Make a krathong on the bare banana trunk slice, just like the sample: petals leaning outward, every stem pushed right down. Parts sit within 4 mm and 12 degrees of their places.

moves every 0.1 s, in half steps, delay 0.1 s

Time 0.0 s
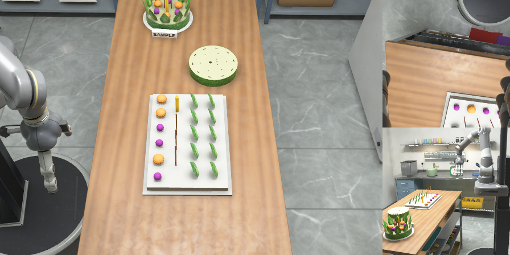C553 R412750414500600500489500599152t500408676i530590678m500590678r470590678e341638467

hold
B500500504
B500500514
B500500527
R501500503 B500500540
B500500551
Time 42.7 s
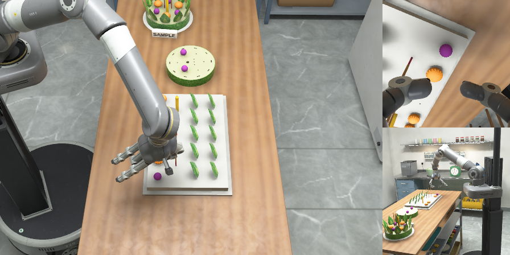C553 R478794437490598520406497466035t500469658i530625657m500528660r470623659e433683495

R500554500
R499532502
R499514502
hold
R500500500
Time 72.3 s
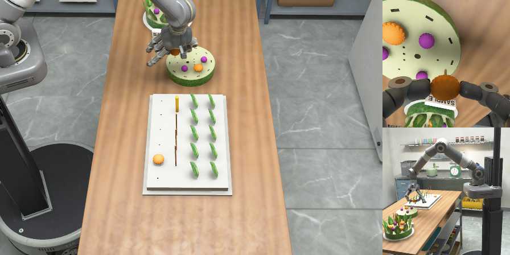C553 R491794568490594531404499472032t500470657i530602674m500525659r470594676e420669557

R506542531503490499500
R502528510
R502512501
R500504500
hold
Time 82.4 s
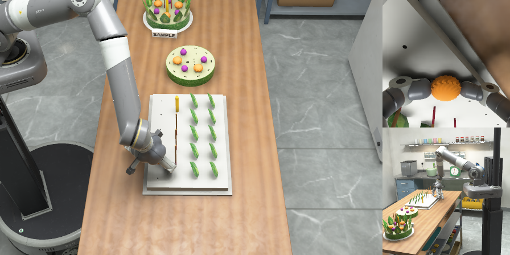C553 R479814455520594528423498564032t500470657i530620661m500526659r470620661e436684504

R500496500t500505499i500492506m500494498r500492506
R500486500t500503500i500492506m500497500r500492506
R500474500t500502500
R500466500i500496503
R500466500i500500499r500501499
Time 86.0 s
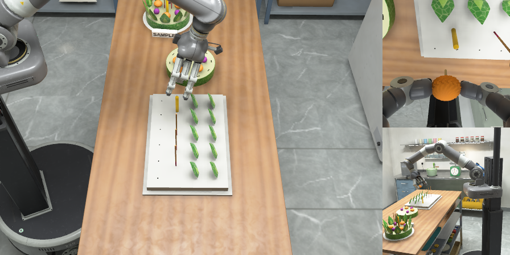C553 R497770519466594491515496401031t500472658i530595676m500526660r470595676e428670536

R516520571500426500500
R516522571500426500500
R515524573500426500500e488496532
R514524572499426497500
R514526570499426497500
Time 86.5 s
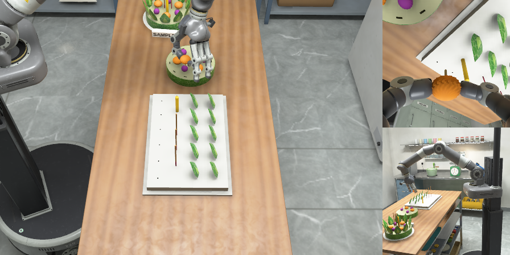C553 R501776538480594471577497436031t500472658i530595676m500526660r470595676e426670546

R514526570501426498500
R514528570501426498500
R513528567501426498500
R514530570501426498500
R515532568501424498500
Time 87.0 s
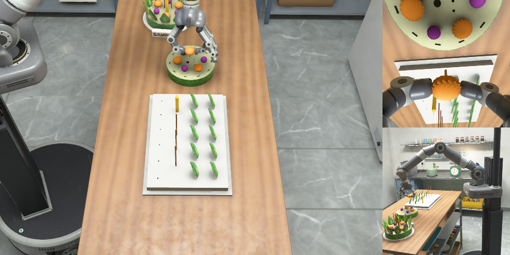C553 R506784558505594466600496503031t500472658i530595676m500526660r470595676e422669553

R513534567501424498500
R514534566501426498500
R515536564501428498500
R515538559501432498500
R515536550503442499500
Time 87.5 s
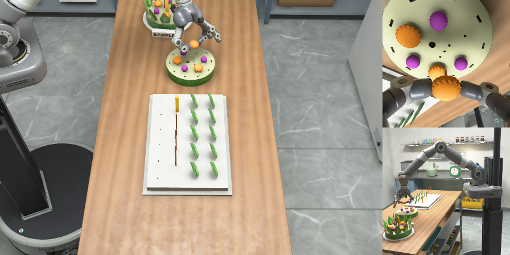C553 R511794577526594477573496568031t500472658i530595676m500526660r470595676e423671555

R510532535503458499500
R506524520503474499500
R502514510503488499500
R502504501500496500500
Rt500504498m500492497r500499500
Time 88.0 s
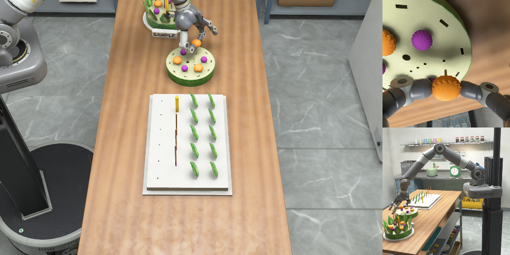C553 R513800585532594487550495586031t500472658i530595676m500526660r470595676e425673554

R501500498t500503498m500495498
Rt500502499i500504498m500496499r500504498
R499500497501500498500i500506497r500507497
R500502500i500507496r500508496
R500508500i500506497
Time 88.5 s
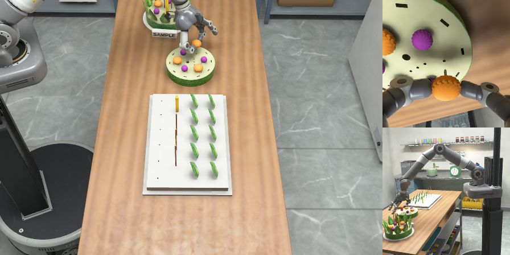C553 R513800584533594487550495586032t500471658i530599674m500526661r470599674e425673554

R502516496
R500520496i500503499r500502499
R499518497
R500514500
R500512500e510510493
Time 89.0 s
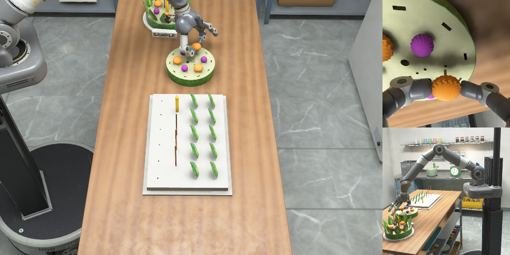C553 R513805584533594487550495586032t500471658i530605672m500526661r470604672e426675555

R500514500e510510493
R501514498e506508501
R499514502e505508504
R499516502e505510504
R500518500e505512504
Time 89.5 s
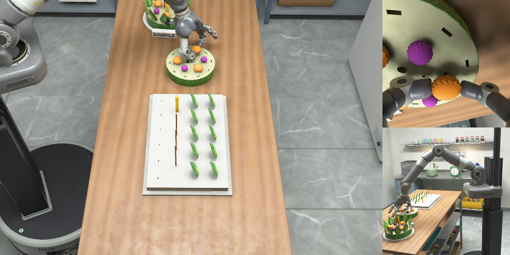C553 R513808584533594487550495586032t500471658i530605672m500526661r470604672e428677554

R501518498e505510504
Re503506503
R500506500m500495498
Rt500503499i500499500m500494497r500498501
Ri500497501m500493497r500496502
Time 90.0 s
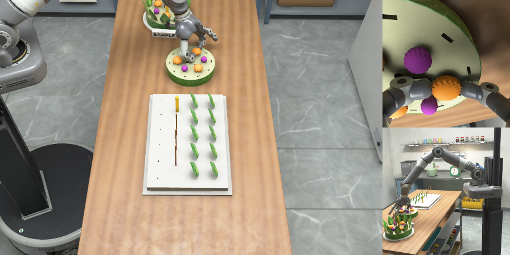C553 R513811584533594487550495586031t500471657i530605672m500526660r470604672e429679555

Ri500498501m500494498
Rt500501500i500501500m500498500r500501500
R498504499t500499500i500502499m500501500r500503499
Rt500498500m500502500
Rt500496500m500503500r500501499
Rt500494501m500504500
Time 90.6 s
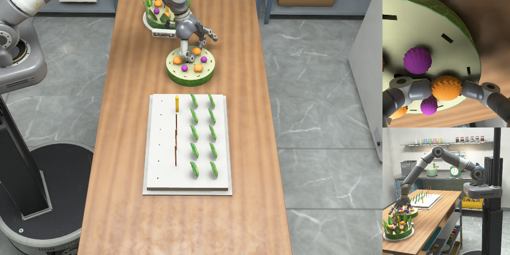C553 R513811584533594487550495587034t500471656i530604672m500528660r470604672e429679555

Rt500492502i500510494m500506500r500510493
Rt500492503i500514490m500506500r500515490
Rt500492503i500516489r500516489
Ri500511491m500500499r500511492
Rt500493502i500507494r500507495
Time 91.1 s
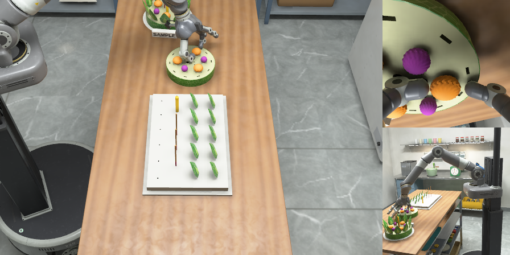C553 R513811584533594487550495587046t500465657i530620661m500535660r470619662e428679555

Rt500494502m500499500
R499502497i500505496
R499494497r500501498
R501482494t500496503
R498464484502502501500t500500501r500504496
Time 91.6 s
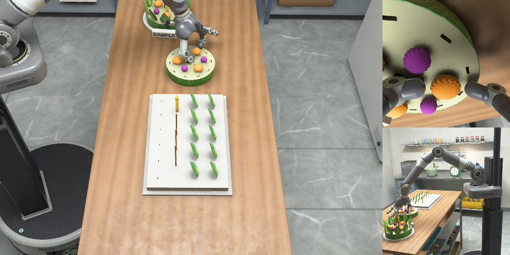C553 R513810584532594487550495586050t500461658i530623659m500534660r470622659e428679555

R495452472502504501500t500504500r500503497
R493452457501506503500t500505499r500503497
R493460448501508503500r500503497
R495474458t500502499r500503497
R497484472500504500500r500503497
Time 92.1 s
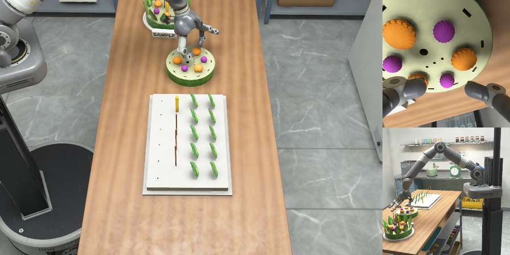C553 R511799574531594486554494584047t500463659i530625657m500534660r470619662e424669547

R499492488
R500498496r500506494
Rr500507494
hold
Rr500504496
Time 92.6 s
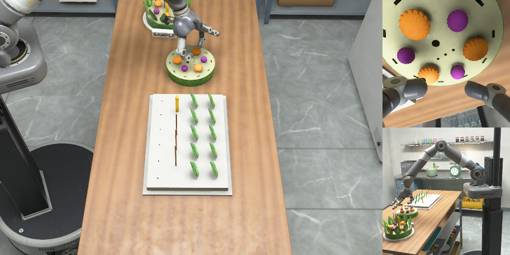C553 R511797571531594486555494583046t500464658i530625657m500534660r470621661e423668546

Rt500494507m500506506
Rt500477517m500524516r500501499
Rt500457519m500543518
Rt500457512m500547510r500503497
Rt500464502m500531502r500505496
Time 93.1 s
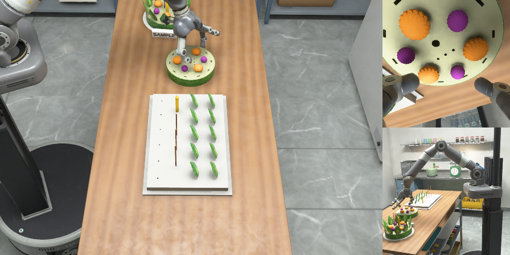C553 R511797571531594486555494583110t500434677i530625657m500568679r470621661e423668546

Rm500515499
hold
Rm500501500r500504496
Rt500503499m500495500r500502498
R501496498t500512500m500488500r500502498
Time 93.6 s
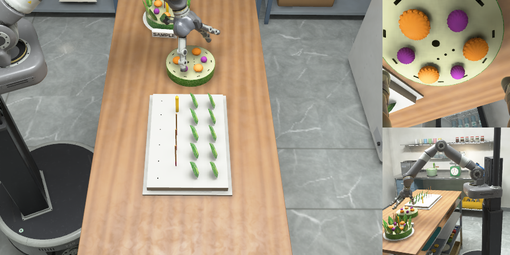C553 R511797571531594486555494583152t500409676i530625657m500589678r470622659e423668546

R500492496500502500500m500489500
R499488488t500510499m500489499
R496486480502502501500t500508499m500489499
R495484472501504503500t500507500m500489500
R495482463501506503500t500506500m500488500
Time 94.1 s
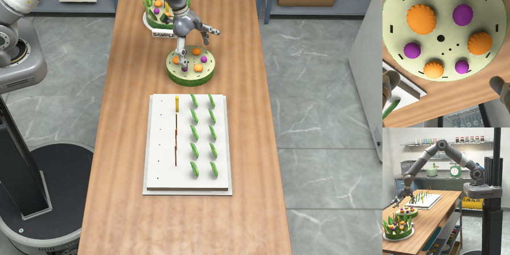C553 R510794567530594486557494582122t500424676i530625657m500570678r470622660e422665543

R495478454502508501500t500507499m500487500
R492476446502508501500t500507499m500488500
R491478441501508503500t500508499m500488500
R491480441501510503500t500508500m500488500
R494480440500510500500t500509500m500488500
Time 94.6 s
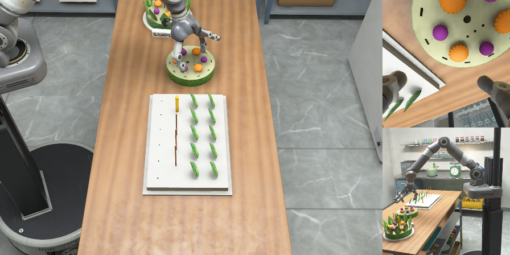C553 R508788553528595485563494577094t500434676i530625657m500552678r470622660e418659536

R492480439500508500500t500510500m500488500
R491480441501508503500t500510500m500488500
R490482439501510503500t500510500m500488500
R492482439502510501500t500510500m500488500
R491482441502510501500t500512500m500488500
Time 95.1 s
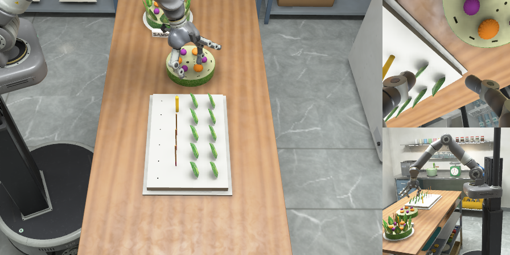C553 R506783536526595484570493571063t500447676i530625657m500534678r470622660e414654528

R490482439501508503500t500512500m500488500
R490484439501508503500t500512500m500495500
R492484439502510501500t500512500m500495500
R492484439502510501500t500512500
R490484439502508501500t500512500
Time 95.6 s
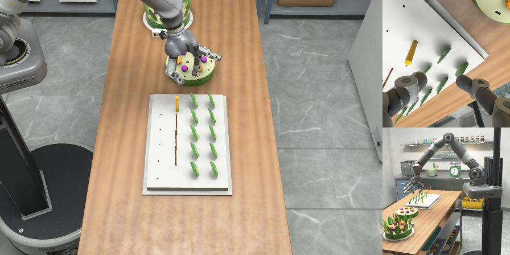C553 R504778519524596484576493565035t500464676i530625657m500523678r470622660e410651520

R490486439502508501500t500512500
R490486439502510501500t500501500i500499501m500495499r500502498
R492486439499510502500t500502500i500500499m500499500r500503497
R492486439499510502500t500502499i500499500m500498499
R492486439502508501500t500506498i500498502m500495498r500502498
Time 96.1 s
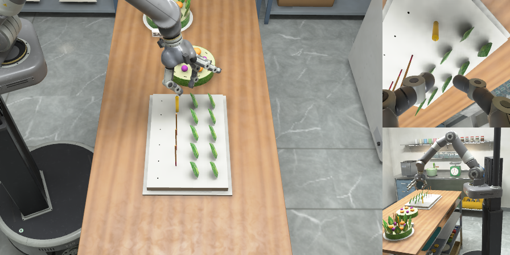C553 R501774502521596482581493558024t500472676i530623658m500520678r470621660e407649514

R491488437502508501500t500501500i500501499m500501500r500504497
R491488437502510501500t500502499i500499501m500497499r500503497
R492488439502510501500t500504499i500495504m500493498r500499501
R490488439502510501500t500507498i500494505m500490496r500492506
R491490437502510501500i500493505m500492497
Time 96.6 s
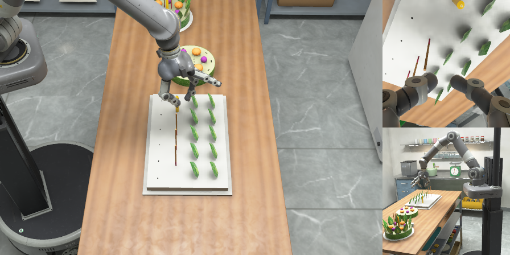C553 R499771485519597483586492551011t500478674i530616664m500512675r470620661e405649508

R491492437502508501500t500499502i500510491m500510503r500504496
R491492437502508501500i500513489
R491492437502510501500
R490494439502510501500
R490498439502510501500i500503497
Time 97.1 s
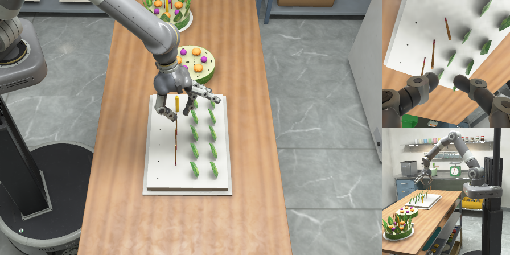C553 R496769468517597483590492543021t500477676i530624658m500521678r470624657e404650501

R492502439502508501500e499508469
R491504441500508500500
R493506447501508498500i500503497
R495512458503506499500
R495516472500504500500
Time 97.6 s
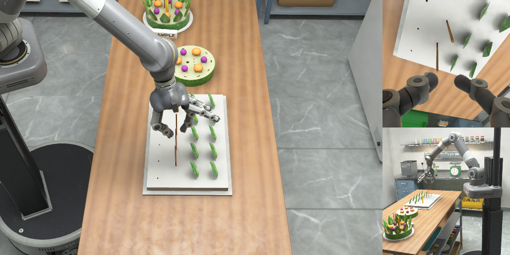C553 R494771453516597484593491536021t500476676i530622659m500522678r470624657e404652494

R497516481500504500500
R498514490500502500500
R498510495
R500506500
hold
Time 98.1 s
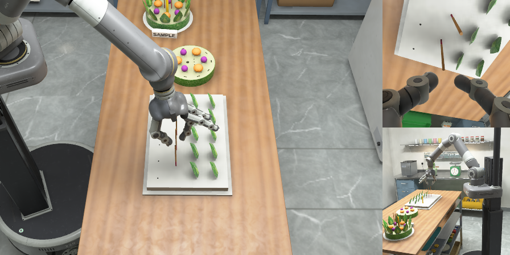C553 R494774450515597484594491534021t500476676i530622659m500522678r470624657e406654492

hold
hold
R499506497
R499516497502500501500
R501532494504500502500
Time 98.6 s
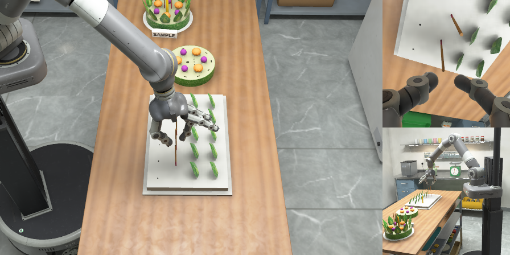C553 R494776450515598484594491534021t500476676i530622659m500522678r470624657e406655492

R501542492506500501500
R500554496
R498558499
R498558504
R499552502
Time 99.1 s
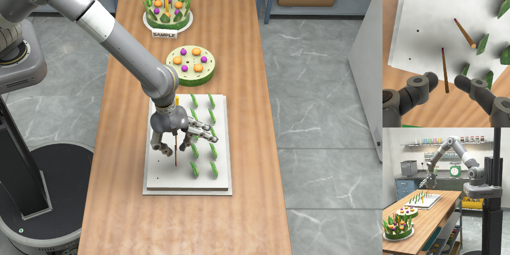C553 R494790449514598487594491534021t500477676i530622659m500522678r470624657e412661487

R500538500
R499522502
R499510502
R499506502
hold
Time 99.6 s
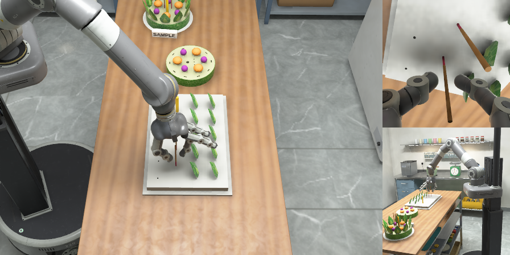C553 R494796449515598487594491534021t500477676i530622659m500522678r470624657e414664486

R500500500
Rt500505500i500503497m500496500
hold
Rt500506500m500496500
Rt500506500i500503497m500496500
Rt500505500m500496500
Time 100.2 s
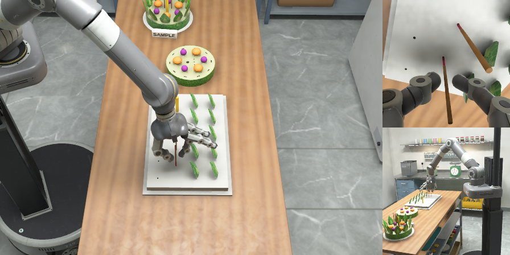C553 R494796449515598487594491534012t500482676i530622660m500518678r470624657e414664486

Rt500505500m500496500
Rt500505500m500495500
Rt500505500m500495500
Rt500505500m500495500
Rt500502499m500497499
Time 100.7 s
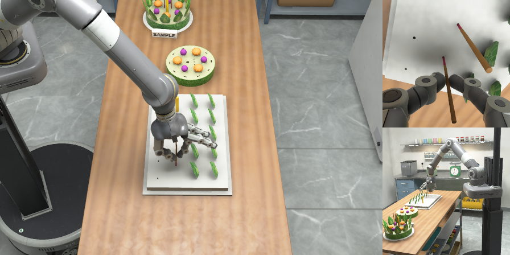C553 R494796449515598487594491534001t500488676i530621660m500513678r470624657e414664486

Rt500505497i500501499m500492496r500496503
Rt500508495i500497503m500486493r500493506
Rt500509495i500493505m500486493r500492506
R500490500t500509496i500492506m500486494r500492506
R500480500i500492506r500492506
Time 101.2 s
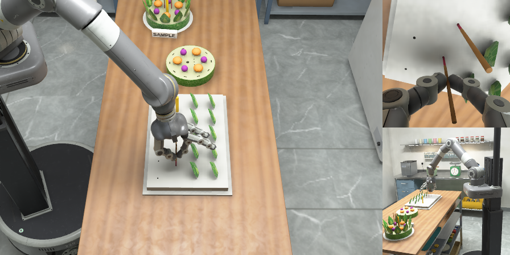C553 R494796449515598487594491534000t500489675i530615665m500511677r470617663e414664487

R500470500i500492505r500492505
R498464499i500493504r500492505
R500466500i500496502r500492505
R500476500i500494503r500493504
R500488500i500493504r500493504
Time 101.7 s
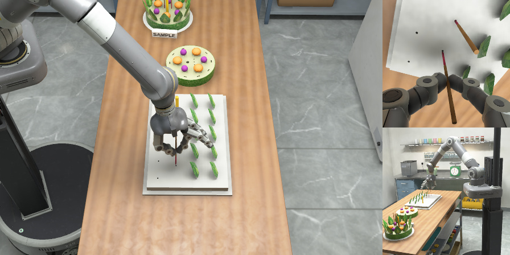C553 R494788449515598487594491534000t500489675i530605671m500511677r470605671e411660488

R500496500r500492504
Ri500495502
Ri500497501r500495503
R500498500
R500488500i500497501r500498501
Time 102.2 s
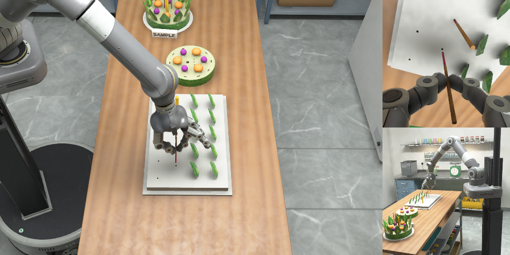C553 R494787449515598487594491534000t500489675i530597675m500511677r470596675e411660488

R499474502
R498452504
R500432509500502500500
R503412519
R504402530500504500500
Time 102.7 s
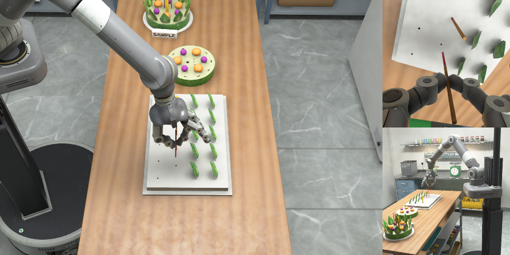C553 R494774450515598487594490533000t500489675i530594676m500511677r470594676e405653492

R507404547500504500500
R510414561499506502500
R513430578499508502500
R514446592500510500500
R514464601500510500500
